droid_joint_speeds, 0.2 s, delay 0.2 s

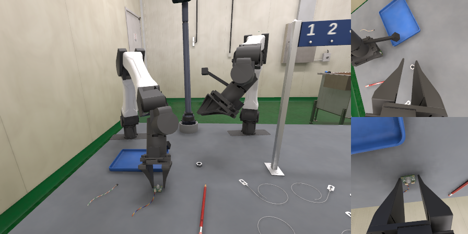R joints 27 25 100 32 102 26, 451 -124 14, 44 -2 -90, 4 100 0, 31. L joints 28 4 99 60 55 76, 295 25 189, -5 -63 -78, -69 58 -42, 21. Camera 900 -64 369, -95 0 -31, 1 100 -3

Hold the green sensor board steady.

[0.00, 0.00, 0.00, -0.02, 0.00, 0.00, 0.90, 0.00, 0.00, 0.00, 0.00, 0.00, 0.00, 0.72]
